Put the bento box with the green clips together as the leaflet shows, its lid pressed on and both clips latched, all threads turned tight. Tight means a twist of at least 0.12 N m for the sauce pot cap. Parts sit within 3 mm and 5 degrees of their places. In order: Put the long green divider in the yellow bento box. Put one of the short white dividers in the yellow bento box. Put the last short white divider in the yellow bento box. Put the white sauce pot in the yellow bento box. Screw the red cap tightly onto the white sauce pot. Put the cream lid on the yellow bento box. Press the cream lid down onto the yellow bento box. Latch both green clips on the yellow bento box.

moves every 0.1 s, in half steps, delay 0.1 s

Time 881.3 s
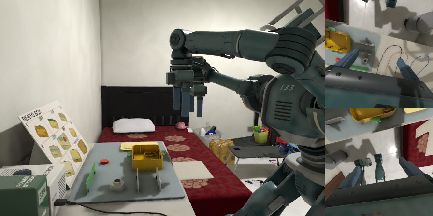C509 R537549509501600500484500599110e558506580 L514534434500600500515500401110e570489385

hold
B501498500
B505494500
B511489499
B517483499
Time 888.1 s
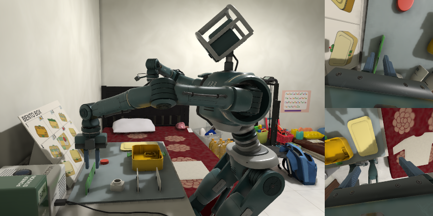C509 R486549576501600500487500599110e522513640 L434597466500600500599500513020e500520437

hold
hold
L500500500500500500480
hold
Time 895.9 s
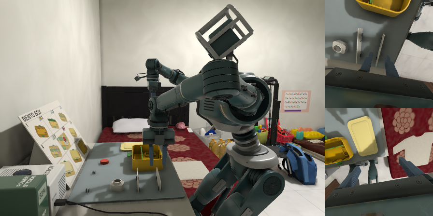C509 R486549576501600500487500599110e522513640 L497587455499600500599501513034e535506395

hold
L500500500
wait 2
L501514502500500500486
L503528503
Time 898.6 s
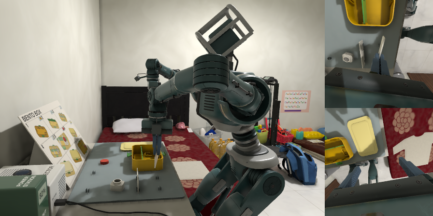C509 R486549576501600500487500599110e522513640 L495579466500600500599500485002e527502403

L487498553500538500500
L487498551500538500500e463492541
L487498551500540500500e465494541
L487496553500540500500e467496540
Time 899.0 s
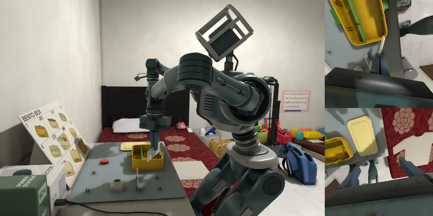C509 R486549576501600500487500599110e522513640 L492578477500600500591500458002e518501412

L489496552500538500500e468500542
L489496552500538500500e469502541
L487496551500538500500e471504540
L487498551500540500500e473502544
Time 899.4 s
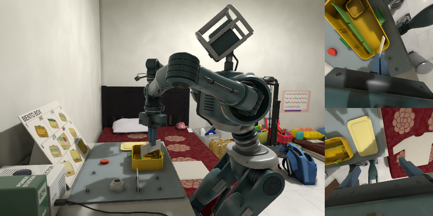C509 R486549576501600500487500599110e522513640 L490578488500600499575500434002e512501421

L487498553500540500500e475502543
L487496553501538502500e475506545
L487496551501538502500e478506542
L489498550500538500500e479506543
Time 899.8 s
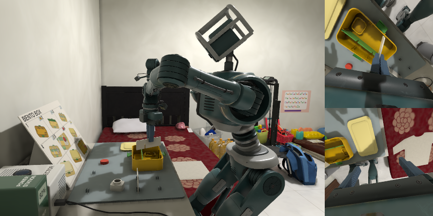C509 R486549576501600500487500599110e522513640 L487577499499600500553500415002e506502431

L487496553500540500500e481506547
L487496553500540500500
L489500550500538500500
L491512541500530500500
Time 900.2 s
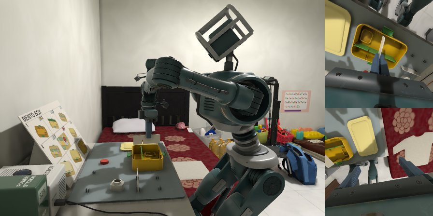C509 R486549576501600500487500599110e522513640 L484576510500600500526500403002e502504441

L493526529500522500500
L496528517502512499500
L498524505
L500518500
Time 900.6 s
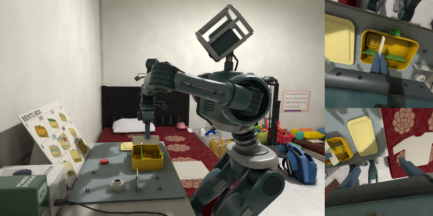C509 R486549576501600500487500599110e522513640 L483581516500600500512500401002e500508445

L500512500
L500506500
hold
L500502500
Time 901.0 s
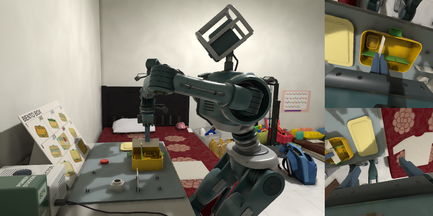C509 R486549576501600500487500599110e522513640 L483583516500600500512500401002e500508445

hold
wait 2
L502510499
L502520499499500498500
L502526499
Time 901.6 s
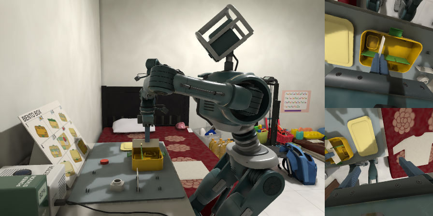C509 R486549576501600500487500599110e522513640 L483585516500600500513500401002e500510445

L500526500
L500528500
L500532500
L500534500
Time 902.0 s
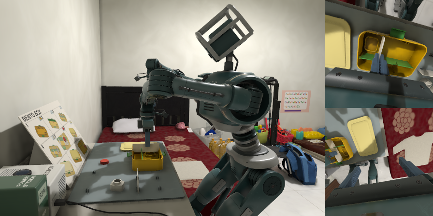C509 R486549576501600500487500599110e522513640 L483591516501600500513500401002e499513446

L500534500
L500528500
L500522500
L500512500
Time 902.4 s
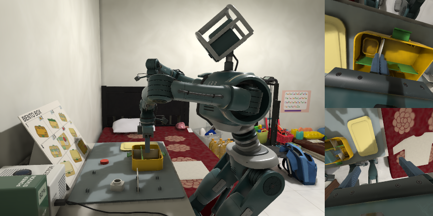C509 R486549576501600500487500599110e522513640 L483597516501600500513500401002e498516447

hold
hold
L499510498500500500516
hold
hold
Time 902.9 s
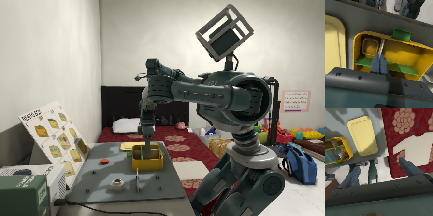C509 R486549576501600500487500599110e522513640 L483597515501600500513500401007e498517447

hold
hold
hold
L500488500
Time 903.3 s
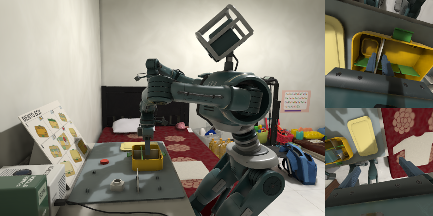C509 R486549576501600500487500599110e522513640 L483598515501600500513500401018e498517447

L500464500e504474498
L500444494500496500516
L499432483500488500500
L498442468500476500500
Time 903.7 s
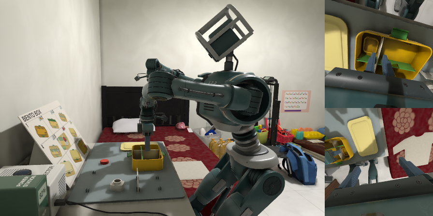C509 R486549576501600500487500599110e522513640 L483590515501600500515500401028e500510444

L496466454500468500500
L497488447500464500500
L497496445500462500500
L495496448500460500500
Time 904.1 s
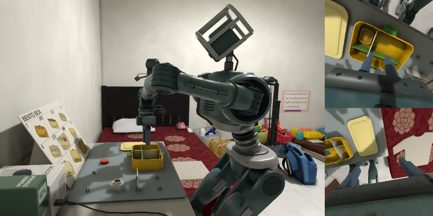C509 R486549576501600500487500599110e522513640 L483583505500600500537500407034e503507434

L495496446500460500500
L497498445500462500500e522488458
L497498445500462500500
L497496447500462500500
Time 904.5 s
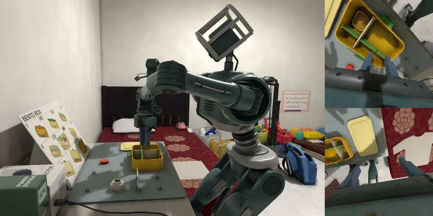C509 R486549576501600500487500599110e522513640 L482583494500600501562501422034e508505425

L495496446500462500500
L495496446499462498500
L495496446499462498500
L497496447500462500500
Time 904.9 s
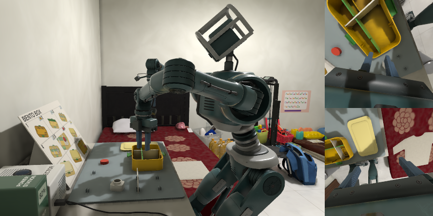C509 R486549576501600500487500599110e522513640 L481582482500600501582500442034e513505416

L497496447498462501500
L497496445498462501500e530492468
L495496446500462500500e531492470
L495496448500462500500
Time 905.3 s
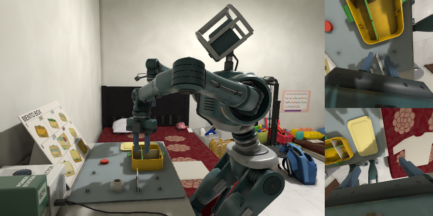C509 R486549576501600500487500599110e522513640 L480581471500600500594500467034e520503409

L495496448500462500500
L497496445500462500500
L497496445500460500500
L495504452500466500500
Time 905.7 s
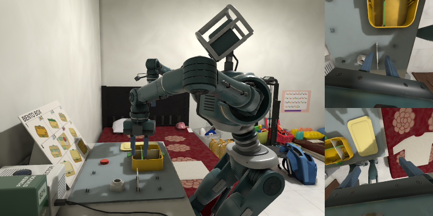C509 R486549576501600500487500599110e522513640 L479580459500600501600500495034e526504402

L495518463500474500500
L499528477500484500500
L501528491500492500500
L499520498
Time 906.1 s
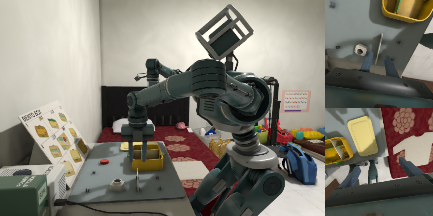C509 R486549576501600500487500599110e522513640 L479584452500600501599500512034e528507400

L498514501
L500510500
L500506500
hold
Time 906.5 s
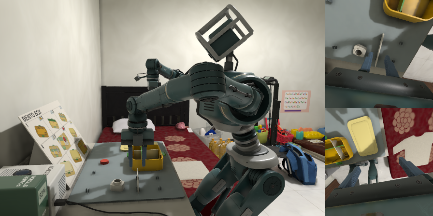C509 R486549576501600500487500599110e522513640 L479587452500600501599500513034e528508400

hold
hold
L501516502500500500486
L501530502
L502540499e488512507
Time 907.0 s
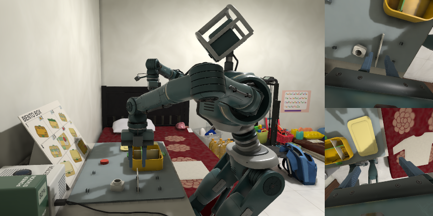C509 R486549576501600500487500599110e522513640 L479589453500600501599500513027e527509400

L500538500
L500534500
L500530500
L500518500
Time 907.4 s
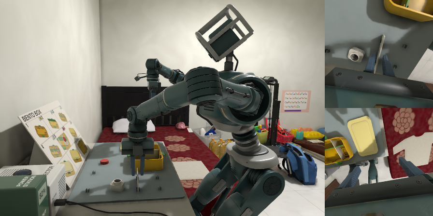C509 R486549576501600500487500599110e522513640 L479597452500600501599500513020e525512401

hold
hold
L500500500500500500480
hold
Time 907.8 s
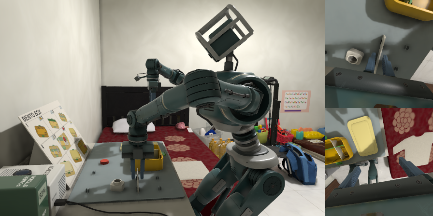C509 R486549576501600500487500599110e522513640 L479598452500600501599500513019e525512401

hold
hold
L500496500
L500476500
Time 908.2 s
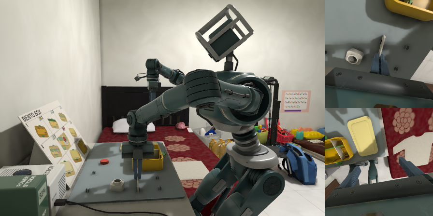C509 R486549576501600500487500599110e522513640 L479598452500600501599500513002e525512401

L501450502
L500428506500494500500
L501420513500486500500
L504438524499476498500e499462513
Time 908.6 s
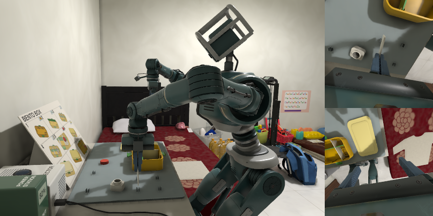C509 R486549576501600500487500599110e522513640 L479587453499600501599501516002e528507400

L506464534499468498500
L505484537500464500500
L503492538500462500500
L504496540500460500500
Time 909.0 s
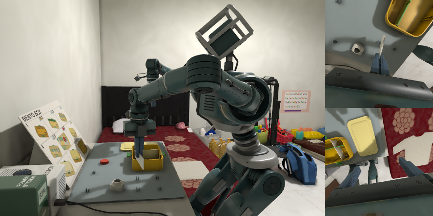C509 R486549576501600500487500599110e522513640 L480579460500600500592500538002e525502405

L504496540500460500500
L504496540502460499500
L504496540502462499500
L504498540500462500500
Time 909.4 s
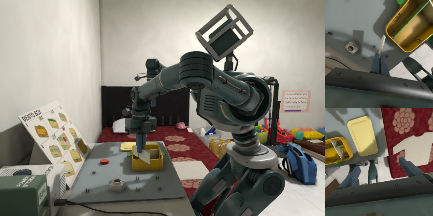C509 R486549576501600500487500599110e522513640 L480579469500600500577500563002e520500410

L504498540500460500500
L505496539500460500500e485482530
L505496537500460500500
L504496540500460500500
